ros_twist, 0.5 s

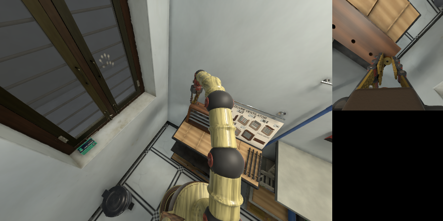R 821 124 311, 0 0 -100, -37 93 0, 23. Base. Camera 58 210 1057, 62 14 -77, 22 -97 0

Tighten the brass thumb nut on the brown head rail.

twist: {linear: {x: 0.000, y: 0.001, z: 0.000}, angular: {x: 0.01, y: 0.01, z: 0.00}}
gripper: {position: 0.038}
cmd_vel: {linear: {x: 0.000, y: 0.000}, angular: {z: 0.000}}
